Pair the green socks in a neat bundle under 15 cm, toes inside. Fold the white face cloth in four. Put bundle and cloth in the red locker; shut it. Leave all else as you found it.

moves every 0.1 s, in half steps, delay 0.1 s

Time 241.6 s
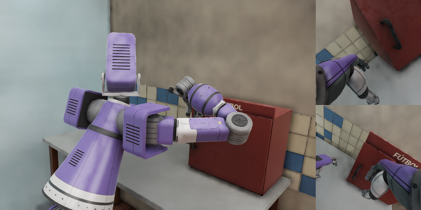C513 R545592559495600508567497574032t515523625i523570625m507571626r490540566e576573484 L517636605519597518429526435083t515502624i524404626m506404625r490459566e426595622

done
